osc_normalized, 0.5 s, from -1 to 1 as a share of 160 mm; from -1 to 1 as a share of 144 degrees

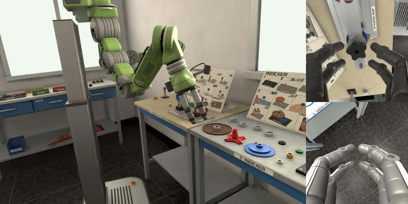R 316 -696 239, 29 -22 -93, -36 -93 10, 4, tips 18 -10 147, 18 10 147, -18 10 147, -18 -10 147. L 535 66 192, 0 3 -100, -100 -2 0, 47, tips 19 31 147, 18 -31 147, -18 -31 146, -18 31 146. Base. Camera 63 -1243 455, 20 94 -26, 97 -23 -8

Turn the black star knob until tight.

[0.000, 0.000, 0.000, 0.000, 0.000, 0.000, 0.94, 0.000, 0.000, 0.000, 0.000, 0.000, 0.000, 0.000, 0.000, 0.000, 0.000, 0.000, 0.000, -0.039, -0.025, -0.017, -0.002, 0.000, 0.338, 0.26, 0.000, 0.000, 0.000, 0.000, 0.000, 0.000, 0.000, 0.000, 0.000, 0.000, 0.000, 0.000, 0.000, 0.000, 0.000]
